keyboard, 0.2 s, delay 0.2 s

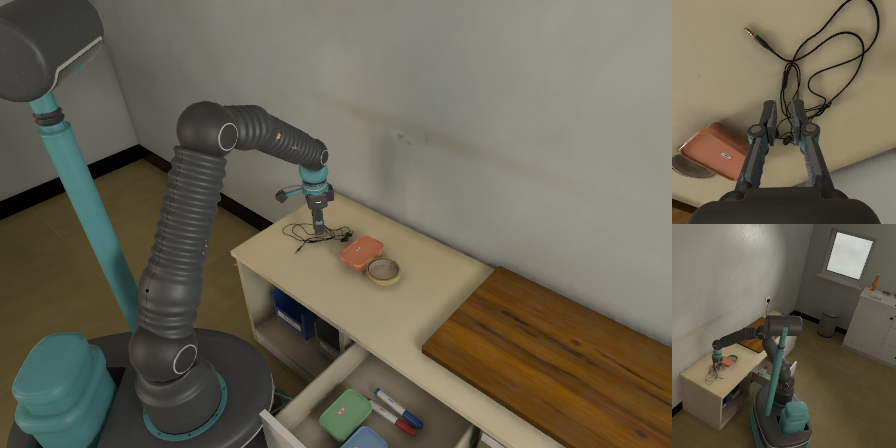R -85 827 1062, 0 100 0, -21 0 98, 16. Camera 1282, -3 61 79, 100 4 0

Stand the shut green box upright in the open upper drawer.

> a4 f3 s1 e1
